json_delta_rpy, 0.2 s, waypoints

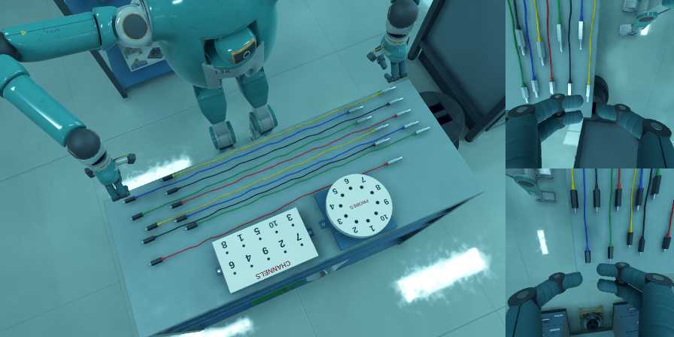R 362 -442 112, 8 -4 -100, 100 1 8, 18, tips 0 -18 129, 12 17 130, -12 17 130. L 331 423 108, 7 5 -100, -100 -1 -7, 17, tips 0 18 130, 12 -16 130, -12 -16 130. Base. Camera 863 -158 1121, -37 8 -93, 37 93 -7

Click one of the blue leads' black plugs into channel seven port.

{"right": {"position": {"x": 0.9, "y": -0.4, "z": -18.0}, "rotation": {"roll": 0.0, "pitch": 0.0, "yaw": 0.2}, "thumb": {"thumb_x": 0.0, "thumb_y": 0.4, "thumb_z": -0.5}, "index": {"index_x": 0.0, "index_y": 0.1, "index_z": -0.1}, "middle": {"middle_x": 0.0, "middle_y": 0.1, "middle_z": -0.1}}, "left": {"position": {"x": 0.0, "y": 0.0, "z": 0.1}, "thumb": {"thumb_x": 0.0, "thumb_y": -0.6, "thumb_z": 0.1}, "index": {"index_x": 0.0, "index_y": -0.1, "index_z": -0.1}, "middle": {"middle_x": 0.0, "middle_y": -0.1, "middle_z": -0.1}}, "base": {"forward": -0.2, "left": 0.1, "turn_left": 0.0}}
